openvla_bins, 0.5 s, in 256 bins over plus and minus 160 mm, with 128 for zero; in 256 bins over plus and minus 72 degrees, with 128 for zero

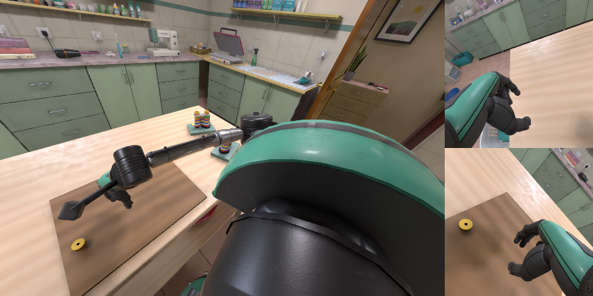R -291 152 428, -12 77 63, -87 -38 31, 38, tips 14 20 124, 24 73 125, 7 73 126, -10 41 66, -21 39 60. L -607 243 56, 1 61 79, 87 39 -31, 31, tips 15 -15 124, 15 -79 125, 6 -44 74, -10 -40 66, -21 -39 60. Base. Head -61 36. Camera 1295, 12 -76 -63

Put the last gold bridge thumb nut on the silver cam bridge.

83 177 80 127 138 136 102 128 128 128 128 128 128 128 128 128 128 128 128 128 128 128 128 128 128 128 128 128 83 128 128 128 128 128 128 128 128 128 128 128 128 128 128 128 128 128 128 128 128
